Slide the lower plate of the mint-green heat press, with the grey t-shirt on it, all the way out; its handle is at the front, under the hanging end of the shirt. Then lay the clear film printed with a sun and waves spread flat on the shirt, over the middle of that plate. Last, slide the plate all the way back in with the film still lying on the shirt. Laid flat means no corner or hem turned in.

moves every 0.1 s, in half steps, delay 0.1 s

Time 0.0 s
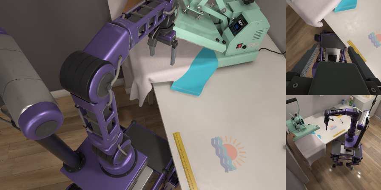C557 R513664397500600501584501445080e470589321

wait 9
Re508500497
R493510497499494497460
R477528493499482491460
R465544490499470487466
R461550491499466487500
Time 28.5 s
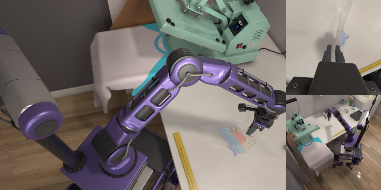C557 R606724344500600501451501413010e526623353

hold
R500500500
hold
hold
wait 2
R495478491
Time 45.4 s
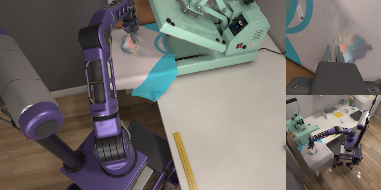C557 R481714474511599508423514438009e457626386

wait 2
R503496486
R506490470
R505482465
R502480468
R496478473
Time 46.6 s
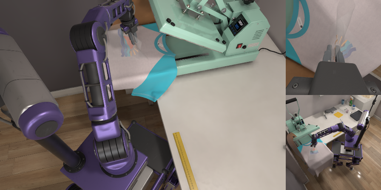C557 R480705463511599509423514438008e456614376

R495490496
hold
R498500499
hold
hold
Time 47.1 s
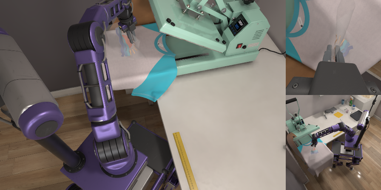C557 R478702462511599509423514438008e455613374

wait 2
R500500500500500500540
R500500500500500500540
R500500500500500500540
R500500500500500500540
R500500500500500500540
R500500500500500500540
R500500500500500500536
hold
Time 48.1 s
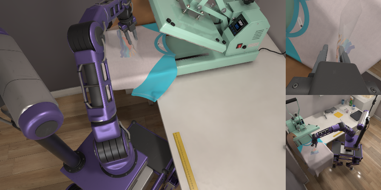C557 R478702462511599509423514438035e455613374

hold
hold
R505498504
R514496512
R523494518
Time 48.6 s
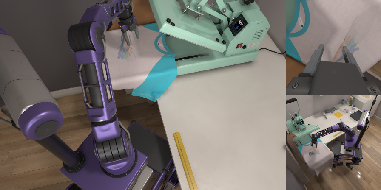C557 R479701463511599508423514438050e455613375

R524486520
R519478516
R513472510
R507468505
R503464503
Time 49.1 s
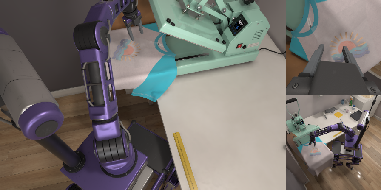C557 R484696467511599509423514438050e458615377

R500466500
R501468498
R500476500
R500488500
hold
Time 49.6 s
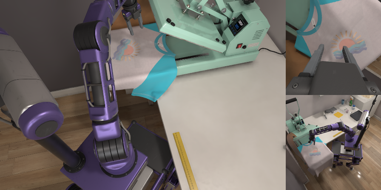C557 R484688467511599509423514438050e459614376

hold
R489520500497486501520
R477538497494472504500
R473548498493468506500
R474548496493466506500
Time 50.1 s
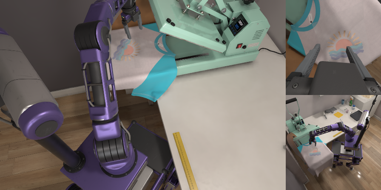C557 R481693467508599507432511427070e459614377

R474550496493466506500
R474550496493466506500
R475550497491466505500
R477550497491468505500
R482554497494476504500
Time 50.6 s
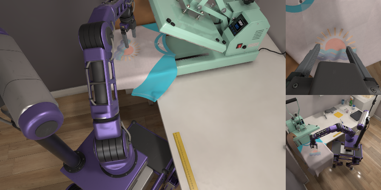C557 R474708466501600501461501408070e461619382

R488556497497486501500
R494546500
R496532500
R498522499
R500516500
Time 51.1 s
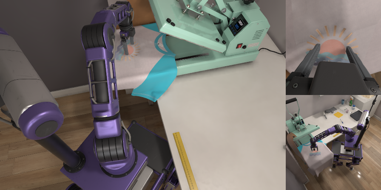C557 R472719465501600500467500406070e460623384

R500510500
hold
hold
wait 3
R500502500
R500504500
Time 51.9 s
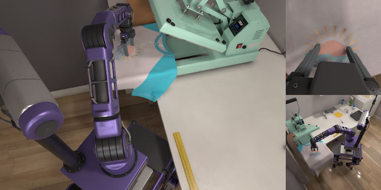C557 R472721465501600500467500406070e460623385

hold
R500502500
R500502500
hold
hold
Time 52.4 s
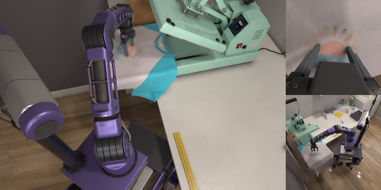C557 R472722465500600500467500406070e460624385

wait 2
R500502500
hold
R500504500
hold
R500504500
hold
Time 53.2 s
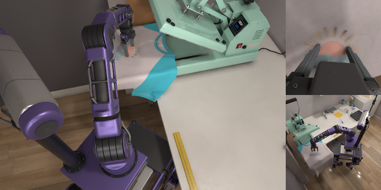C557 R472722465501600500467500406070e460624385

hold
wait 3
R500502500
hold
hold
hold
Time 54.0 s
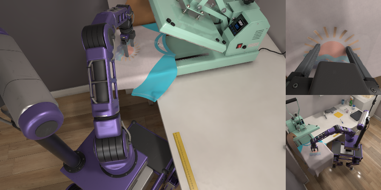C557 R472723465501600500467500406070e460624385

R500502500
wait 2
R504502500499494502500
R508502501499490502500
R510502502500486500500
R510502502500484500500
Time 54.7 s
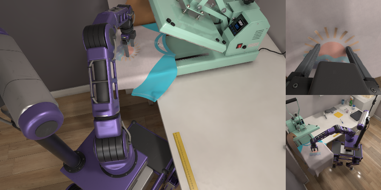C557 R472723465500600500470500405070e461624386

R510502502500482500500
R510502502500482500500
R506502500
R504502500500496500500
hold
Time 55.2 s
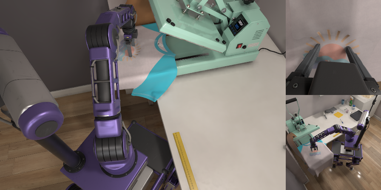C557 R475723466500600500484500401070e463624386

hold
hold
hold
hold
hold
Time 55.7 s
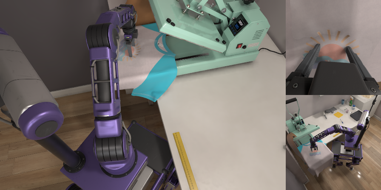C557 R475723466500600500485500401070e463624386

R500500500
R502498501500498500500
R506498502500492500500
R508498501500488500500
R508500501500484500500
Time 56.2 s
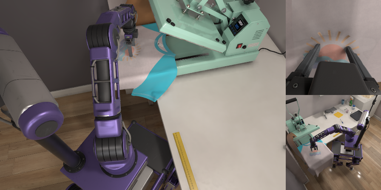C557 R475722466500600500487500401070e464624386

R508500501500482500500
R510500502500482500500
R510500502500484500500
R506500502500490500500
hold
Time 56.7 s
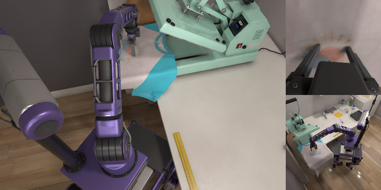C557 R478722466500600500503500400070e466624386

hold
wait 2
R500504500500498500500
R502506501500496500500
R504506500500492500500
R506504500500488500500
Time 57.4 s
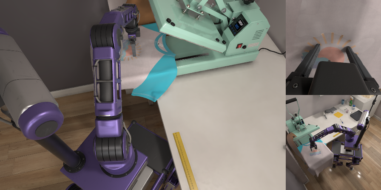C557 R478723466500600500506500400070e466625386

R510504502500484500500
R512504503500480500500
R512504503498478499500
R513504501498478499500
R513504501500478500500
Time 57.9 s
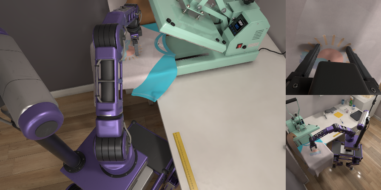C557 R480723467500600500522500402070e469625387

R513504501500476500500
R513504501500478500500
R513504501500480500500
R510504502498482499500
R506504500498486499500
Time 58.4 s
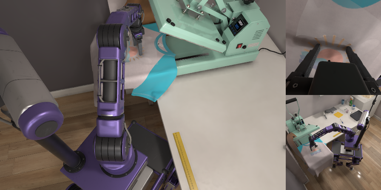C557 R483723467500600501541501409070e472625387

hold
hold
hold
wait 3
R500478500
R493452497
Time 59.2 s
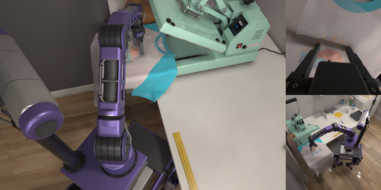C557 R484723467500600500547500412070e472626387

R464442492500504500500
R432452486500506500500
R410468481500508500500
R402482480500510500500
R398492481500512500500
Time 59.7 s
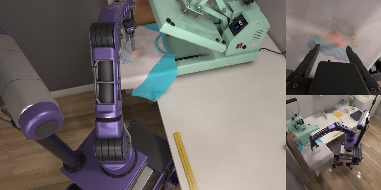C557 R471711465500600500543500410070e466619381

R399492479500512500500
R399494479500510500500
R397496478500510500500
R397500478500510500500
R399504479500512500500
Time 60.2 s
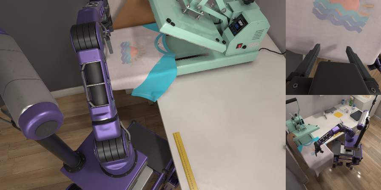C557 R443709459500600500533500406070e453615377

R399508479500512500500
R400514480499510502500
R407530480499510502500
R416550484500510500500
R438572488
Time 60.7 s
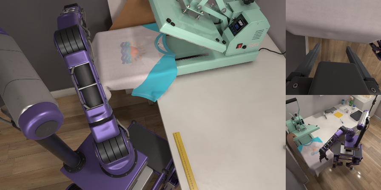C557 R416712453500600500523500403070e441617375

R464590492
R486598497
R496594499
R502576501
R502554501
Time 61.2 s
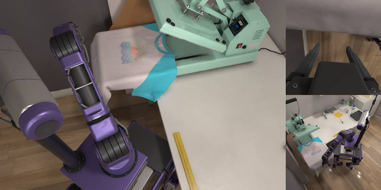C557 R407736451500600499521499402070e434628381

R502528501
R503510499
hold
hold
R514498503
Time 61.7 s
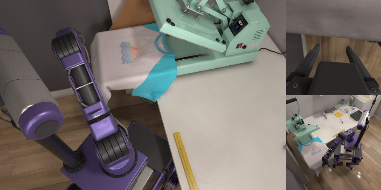C557 R407744451500600500521500402070e433631383

R527498507
R533498509
R532500506
R534500507
R536498508
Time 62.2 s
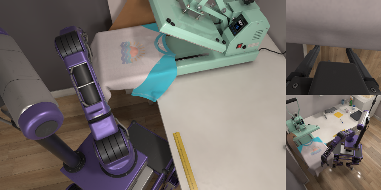C557 R413743452500600500521500402070e436630384

R546498510
R555498513
R567498516
R577498518
R585498519
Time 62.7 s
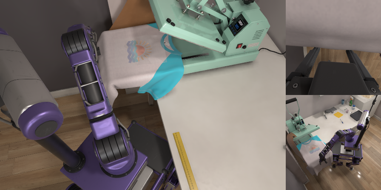C557 R425743455500600500521500402070e442629385

R587498520
R587498520
R587498520
R587498520
R585498519
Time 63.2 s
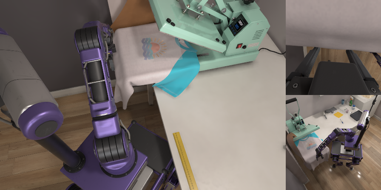C557 R446743459500600500520500402070e453629388

R577498518
R567498516
R553498513
R539498509
R521498506
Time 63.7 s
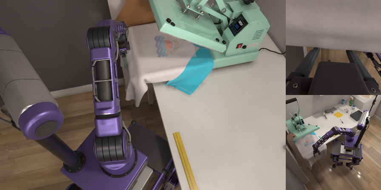C557 R464743463500600500520500402070e462630390

R509498504
hold
hold
R506498502
R509498504
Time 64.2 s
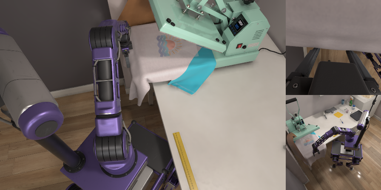C557 R466743464500600500521500402070e463631391

R513498505
R517498505
R517498505
R512500503
R514500503
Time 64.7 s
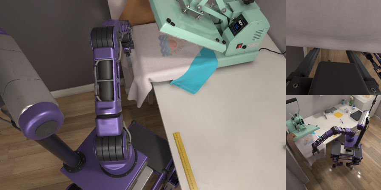C557 R468743464500600500521500402070e464631391

R519500506
R500500500
hold
R502500501500498500500
R502500501
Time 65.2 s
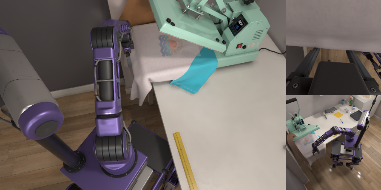C557 R468743464500600500520500402070e464631391

hold
hold
R480496496
R454492490
R432478488
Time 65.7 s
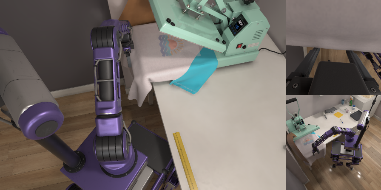C557 R467743464500600500521500402070e463631391

R428462486
R436440487
R449426488
R461420491
R468422494
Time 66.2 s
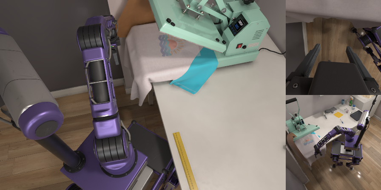C557 R450730460500600500521500402070e455623384

R475438497
R482456497
R493478497
R498492499
hold
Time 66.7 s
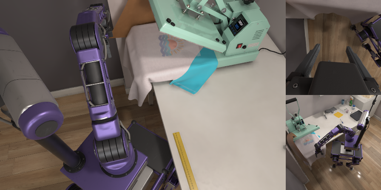C557 R444715459500600500521500402070e453617379

hold
hold
hold
hold
hold
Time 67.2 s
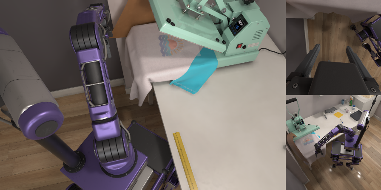C557 R444716459500600500521500402070e453617379

hold
hold
hold
hold
hold
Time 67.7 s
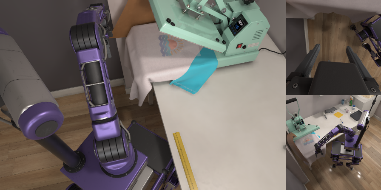C557 R444716459500600500521500402070e453618379

hold
hold
hold
hold
hold
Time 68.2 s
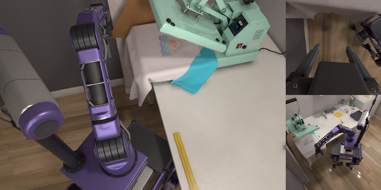C557 R444716459500600500521500402070e453618379

done
